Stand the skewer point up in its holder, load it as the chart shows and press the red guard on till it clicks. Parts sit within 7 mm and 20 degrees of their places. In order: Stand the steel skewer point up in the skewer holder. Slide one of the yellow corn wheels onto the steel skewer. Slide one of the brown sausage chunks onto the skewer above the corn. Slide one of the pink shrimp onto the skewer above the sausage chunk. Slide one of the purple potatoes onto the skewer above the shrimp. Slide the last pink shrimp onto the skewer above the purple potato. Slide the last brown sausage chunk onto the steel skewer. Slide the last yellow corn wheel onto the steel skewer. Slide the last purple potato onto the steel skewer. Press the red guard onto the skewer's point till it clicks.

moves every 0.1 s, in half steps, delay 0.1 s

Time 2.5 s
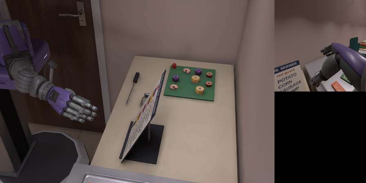C539 R451671443583555509535461415093t515490622i521603619m504605623r487605619l472601598e387660482

hold
B496503500
B485511500
B474519500
B469522500
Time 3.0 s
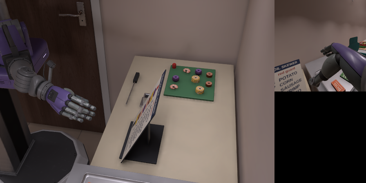C539 R447672448583555509536461415093t515490622i521603619m504605623r487605619l472602598e382660488

B473519500
B485511500
R505504496
hold
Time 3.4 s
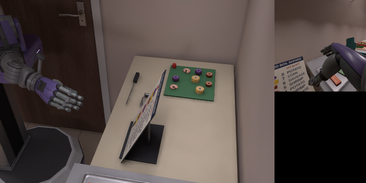C539 R439671455583555509535461415093t515490622i521603619m504605623r487605619l472602598e376660494

hold
hold
hold
hold
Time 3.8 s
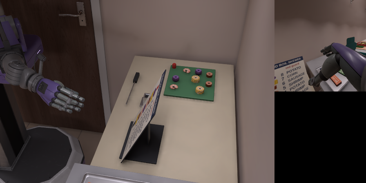C539 R440671454583555509535461415093t515490622i521603619m504605623r487605619l472602598e376660494

R500498500
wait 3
Rm500498500
Ri498500500m500480500r500490503l500497501
Ri496500500m500457492r500466500l501481506
Ri495500500m502442473r502439482l505453501
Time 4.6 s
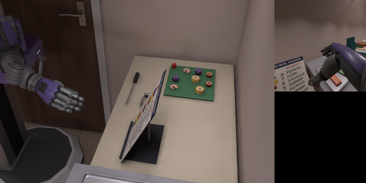C539 R440671454583555509535461415093t515490622i520603619m504593623r487599621l472599600e376660494

Rm502456468r503440460l509439479
Rm502477478r505465464l509453468
Rr502488479l506478473
Rm500496493l502495490
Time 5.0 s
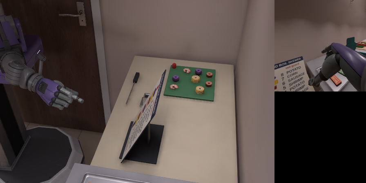C539 R440671454583555509535461415066t515490622i516603619m506539593r491533585l481534576e376660494

Rt500501500r500498493l502499495
R507504510501498502500t500504500i499496501
R519514524500494506500t500508500i499493502l501500497
R534526540499488511500t500510500i500491503
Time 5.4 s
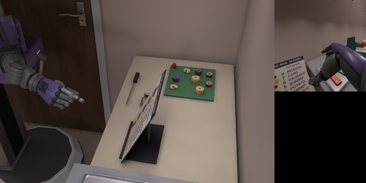C539 R442673457582557511538462416059t515494622i515600620m506537587r491532579l482532571e377660495

R545536556498482513500t500511500i500492502
R553542568498480515500t500511500i500492502
R557546575499478517500t500511500i500491502
R558548579499478519500t500509500i500490501
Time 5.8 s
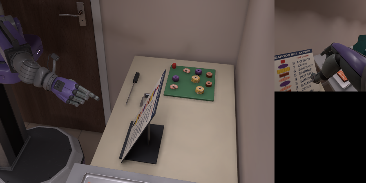C539 R451681468574564519551465421043t515506622i515591622m506537587r491532579l482532571e383662499

R554548580499478519500t500507500i500490501
R551548583499478519500t500505500i500490500
R549548586497480518500t500504500i500494500
R548548588497480518500t500505500
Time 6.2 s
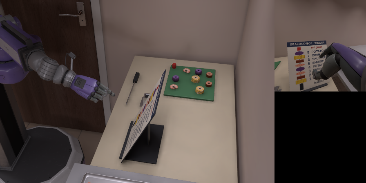C539 R463693488560575530568473432026t515516622i516577623m506537587r491532579l482532571e396666508

R545548591497480518500t500506500i499496500
R543548592496480516500t500502499i500492499m501499499l501500500
R538546591498482515500t500495500i499500500m501500500
R535546592498482515500t500497500i499500500
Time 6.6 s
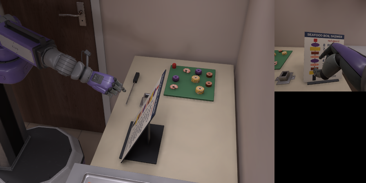C539 R472702505547581535578479442019t515520622i515571623m506536587r491532579l482532570e404669516

R533546593496482514500t500502500i500501500
R529546594496482514500t500505500i500499500
R526546597496484514500t500509498i501491499m499500499
R524546599495484512500t502523494i503476495m500498496r501499496l501499497
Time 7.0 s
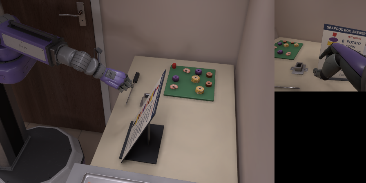C539 R478713525534586538587487452019t515520622i515573623m507537587r491532579l482532570e414674528

R520546598495484512500t500501500i500502500m499500500r500500499l500500501
R516544599495486512500m500500501
R513544598495486510500t499489503l500501502
R510546599496486509500
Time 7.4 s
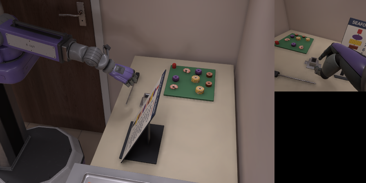C539 R483724549521591537593493464015t515524622i515571623m506536586r491532578l482532570e422680546

R508546600496486509500
R506546600494488508500
R506546600493490506500
R504548593495490505500
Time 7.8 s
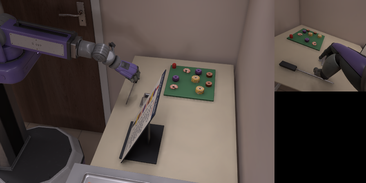C539 R485735570512593534596498472017t515522622i515572623m506536587r491532578l482532570e426686562

R503548582497492505500
R504542563499494502500
R504532545
R503518524
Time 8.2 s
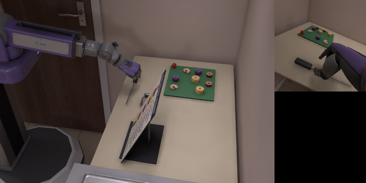C539 R486744584509594533597499476018t515522622i515573623m506536587r491532578l482532570e429693573

R500506508501500502500
hold
R499498498500500500500
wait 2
R499506502
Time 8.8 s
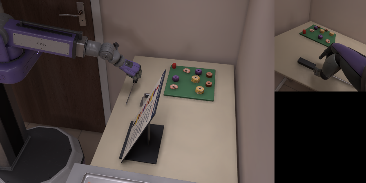C539 R486745585508594533597500476018t515522622i515573623m506536587r491532578l482532570e430693574

R498516509
R498526515
R499532517t500501500i500502500
R499530513t500505500i500498500
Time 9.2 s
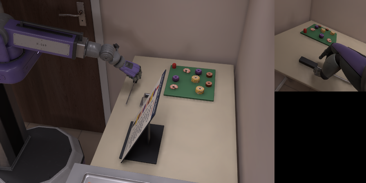C539 R486749588508594533597500476018t515522622i515573623m506536587r491532578l482532570e430698576

R499526511t500508500i500494500
R500514506t500510500i500491500
Rt500504500i501491499
Rt500504500i500497500
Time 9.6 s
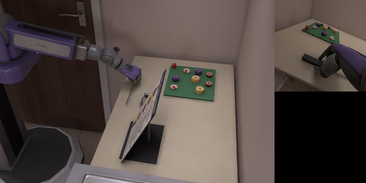C539 R486754590508594533597500476006t515531622i515566623m506536587r491532578l482532570e430701577

Rt500502499i500502500
Rt501514495i501489498m500499498r500499497l501500499
Rt503526488i504474491m500498496r500499496l502499496
Rt504530484i506467487m500498496
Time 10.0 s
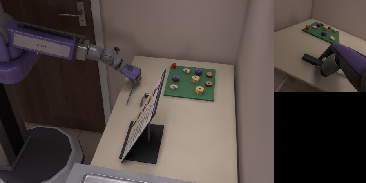C539 R486754590508594533597500476001t515534621i515564622m506536585r491531577l482532569e430701577

Rt504528486i505470489m500498496r500499496l502499496
Rt504531484i506467487m500498496r500499496l501499496
Ri506466486m500499496r500499496l501499496
Rt505528486i505468487m500499496r500499496l501500496
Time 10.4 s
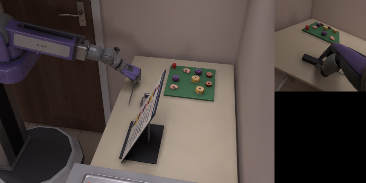C539 R486754590508594533597500476000t514535621i517563623m506533580r491530573l483531564e430701577

R497498497t505523489i504474491m501499496r500499496l501500496
Rt504519492i503480494m501499496r500499496
Rt503516494i503484496m500499496r500499496l500500497
Rt502514495i502485496m500499496r500500496
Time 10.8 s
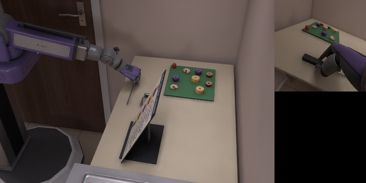C539 R486754590508594533597500476000t515534621i516564622m507532575r492529569l483530559e430701577

Rt502513495i502486496m500500497r500500496
R500492500t502518493i503481495m500501498
R499474498t504529486i505470489l501501501
R499458496496500501500t504532483i506466486m500501499r500501497
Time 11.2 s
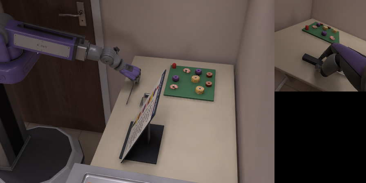C539 R486753590508594533597500476000t515534621i516564623m507532572r492529566l483530557e430699577

R504452486484500502500t505534483i506464485m500500499l501500501
R510454476472498504500m500500499
R514462469466498505500m500500499r500500498
R513470467464500506500t506535481i506466485
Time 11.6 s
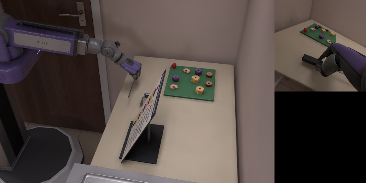C539 R487744586505598520597499477000t514534622i516562622m507532571r492529565l483531557e433690579

R513476467462500507500
R513476467460500507500
R515478465460500507500
R515478465460500507500
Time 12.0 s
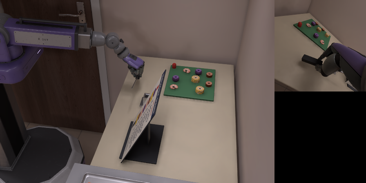C539 R490740579501600496597499477000t514534622i517562622m507533570r492529565l483531557e437686583

R513478467463500509500
R513478467461500509500
R513478467460498507500
R513478467460498507500
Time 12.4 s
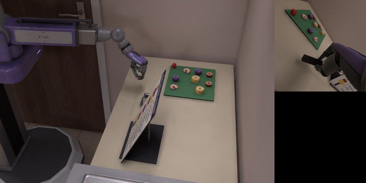C539 R493734570493594465598499478000t514534622i517562622m507533570r492529565l483531557e444684588

R513478467460500507500t507535481
R513478467463500509500
R513480467463500509500
R512480468460500507500
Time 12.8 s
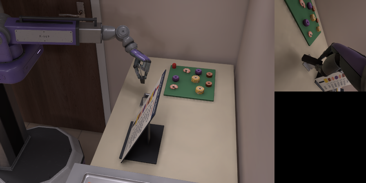C539 R496730563489582444598499479000t515534622i517562622m507533570r492529565l483531557e448684591

R512480470460500507500
R512482470461502509500
R512486470463502509500
R512490470463500509500
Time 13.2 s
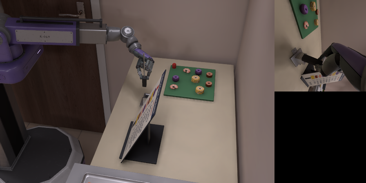C539 R499725555483560422598499478000t515534622i517562622m507533570r492529565l483531557e455690595

R512494470465500508500
R509502474469500507500
R507512481476500505500
R503516489484500502500t508535481
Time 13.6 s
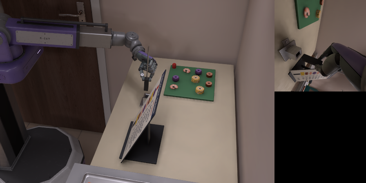C539 R501724549480538410598500479000t515534622i517562622m507533570r492529565l483531557e459698595

R500510494
hold
hold
R499504498499502502500
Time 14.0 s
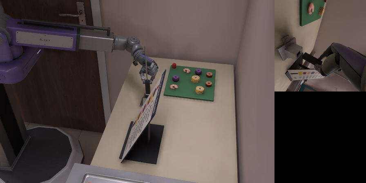C539 R502726548480534408598500479000t519534622i517562622m507533570r492529565l483531557e460700595

R502510499497502503500
R502516499497500503500t502535481
R499518498497500503500
R498524499
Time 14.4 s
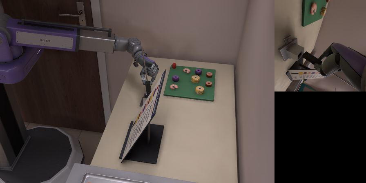C539 R502729548479531407598501478000t519534622i517562622m507533570r492529565l483531557e461704596

R498530499
R498534499
R499536498t503527487i504474490l500501500
R500532500t501510497i501491498r500500499l500501500
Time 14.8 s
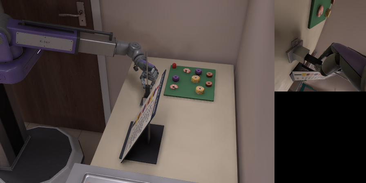C539 R502736548478531407597502478000t518534622i517563622m507533570r492529565l483531557e462710596

R498526499t501500500i501500500r500500501l500500501
R498514499t501499500i501500500r500500501l500499501
Ri501500500
Rt500500499i500501500r500500499
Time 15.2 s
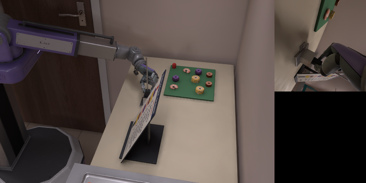C539 R502741548478531407597502478002t518532622i516565623m507533570r492529565l483531557e462713596

Rt500498499i499502500
Rt500492499i499506500m500500504r500500503l500500502
Rt499490500i499509500m500500507l500500505
Rt498490500i499509500m499502511r499502509l500501510
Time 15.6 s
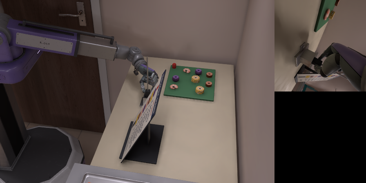C539 R502741548478531407597502478009t518527621i516569623m507533572r492529567l483530558e462713596

Ri499505500m499502507l500501506
Rt499498500i499500500m500501504r499501506
R501494510t499497500i500502500m500501503r500501503l500501502
R505486526t499495500i500504500m500501503r500501503l500501506
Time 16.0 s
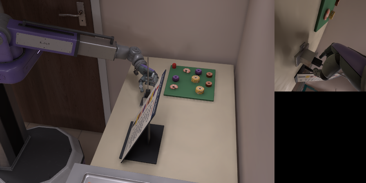C539 R502741548478531407597502478020t516520621i515576623m506534581r491531575l482531565e462713596

R511474545503502497500m500501503
R515460560507504494500i500503500m500501503l500501502
R520450561511508488500m500501503l500501501
R521446544520512482500
